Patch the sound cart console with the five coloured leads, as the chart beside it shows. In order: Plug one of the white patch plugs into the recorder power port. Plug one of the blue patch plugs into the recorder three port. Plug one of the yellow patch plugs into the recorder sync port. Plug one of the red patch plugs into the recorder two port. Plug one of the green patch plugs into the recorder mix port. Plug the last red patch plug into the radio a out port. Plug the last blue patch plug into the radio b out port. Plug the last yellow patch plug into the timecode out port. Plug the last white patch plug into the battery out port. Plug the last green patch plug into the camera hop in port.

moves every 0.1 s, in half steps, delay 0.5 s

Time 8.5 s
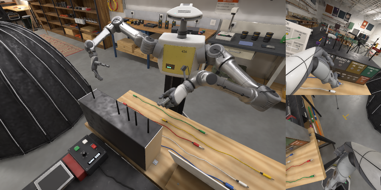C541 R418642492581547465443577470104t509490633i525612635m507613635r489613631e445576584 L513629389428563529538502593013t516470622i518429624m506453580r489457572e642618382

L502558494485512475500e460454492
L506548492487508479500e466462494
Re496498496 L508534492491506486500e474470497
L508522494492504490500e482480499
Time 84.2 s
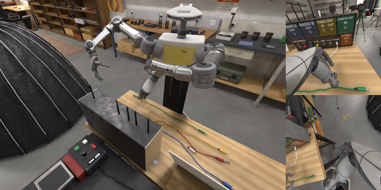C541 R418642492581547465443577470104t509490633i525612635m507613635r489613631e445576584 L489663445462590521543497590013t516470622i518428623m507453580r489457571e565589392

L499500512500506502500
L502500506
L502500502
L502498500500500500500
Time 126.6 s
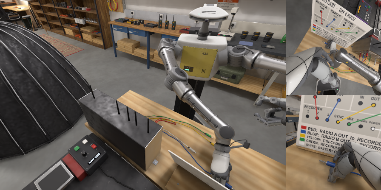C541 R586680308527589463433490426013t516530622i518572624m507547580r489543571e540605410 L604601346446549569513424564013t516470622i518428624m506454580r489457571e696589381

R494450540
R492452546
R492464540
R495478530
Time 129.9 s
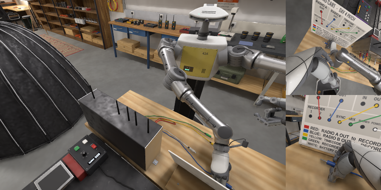C541 R586680308528590466437490423009t517533622i518569624m507547580r489543571e538605409 L604601346446549569513424564013t516470622i518428624m506454580r489457571e696589381

Rt501505498i501494497m500500499r500500499
Rt501512496i502488494m500500496r500500497
R500496504t502516494i503485492
R500488504t501515495m500500497r500500497
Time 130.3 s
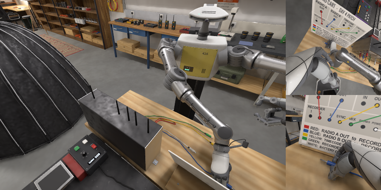C541 R586681308528590465437490423003t517536622i519564624m507547580r489543571e538605409 L604601346446549569513424564013t516470622i518428624m506454580r489457571e696589381

R498478504t501516494i502485492m500500497r500500497
R496460508500502500500t501515495i501485493m500500497r500500497
R491446514500504498500t501515495m500500497r500500497
R481436527500510496500t502515494m500500497r500501497
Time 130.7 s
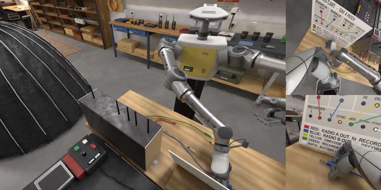C541 R586681308528590465437490423001t518538622i520562623m507547577r489543569e538605409 L604601346446549569513424564013t516470622i518428624m506454580r489457571e696589381

R466434540500516496500t501515494i501485492m500500497r500501497
R451438558502522494500t502515494m500500497r500501497
R441444571502528492500t501515494m500501497r500501498
R432446579502532492500t502515494
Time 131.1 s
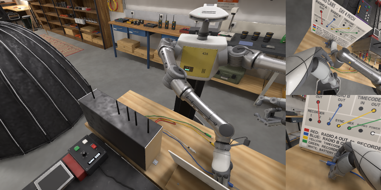C541 R586674308528589465436490424000t518538622i521562624m507547573r489544565e536600409 L604601346446548569513424564013t516470622i518428624m506454580r489457571e696589381

R432446581504534492500t502515494r499502499
R432448583504534492500t502515494
R432448583504534492500t502515494
R432448581504534492500t501515494
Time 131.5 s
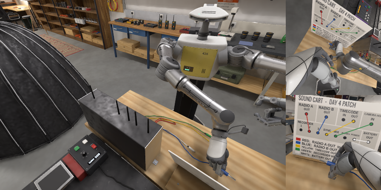C541 R577661319526588461425493434000t518538622i519562624m507548569r489545561e524586411 L604601346446548569513424564013t516470622i518428624m506454580r489457571e696589381

R432448581504534490500t501515494
R432448581504534490500t501515494
R432448581504534492500t501515494
R432450581504536492500t501515494
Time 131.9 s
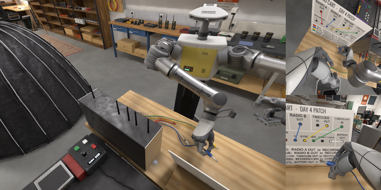C541 R563651335522587455412498453001t518538622i519562624m507548568r488547560e510574416 L604601346446548569513424564013t516470622i518428624m506454580r489457571e696589381

R430452579504536492500t501515494
R426462579504534492500t501515494
R422472577504534492500t501515494
R419482574504534490500t501515494
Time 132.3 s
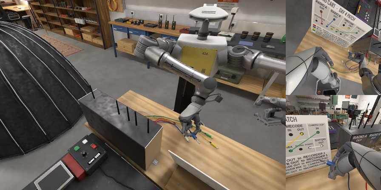C541 R549640351517586452403506475001t518538622i519562624m507548568r488547560e498565424 L604601346446548569513424564013t516470622i518428624m506454580r489457571e696589381

R415492572504534490500t501515494
R413500572502534492500t501515494
R413506572502534492500t501515494
R415514568504534492500t501515494
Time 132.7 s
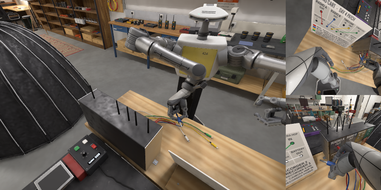C541 R534632366511586450401512499001t518538622i519562624m507548568r488547560e487559434 L604601346446548569513424564013t516470622i518428624m506454580r489457571e696589381

R417524562504532492500t501515494
R424532551504530492500t501515494
R432538535502528492500t501515494
R447536516502524494500t501515494
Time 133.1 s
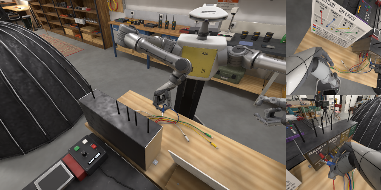C541 R517631380505586449404518522001t518538622i519562624m507548568r488547560e473559446 L604601346446548569513424564013t516470622i518428624m506454580r489457571e696589381

R458530498502520496500t501515494
R471522485502516496500t501515494
R479518481500512498500t501515494
R487512485t501515494
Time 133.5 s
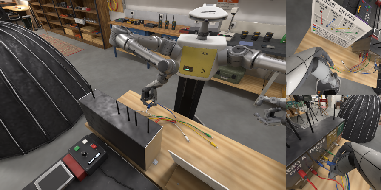C541 R501637390499587450412523542001t518538622i519562624m507548568r488547560e464564456 L604601346446549569513424564013t516470622i518428624m506454580r489457571e696589381

R492506494498504500500t501515494
R496500498t501515494
Rt501515494
Rt501515494
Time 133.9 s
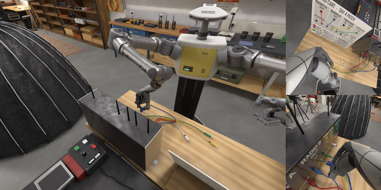C541 R494643388496587452419525553001t518538622i519562624m507548568r488547560e462568455 L604601346446549569513424564013t516470622i518428624m506454580r489457571e696589381

Rt501515494
Rt501515494
Rt501515494
Rt501515494
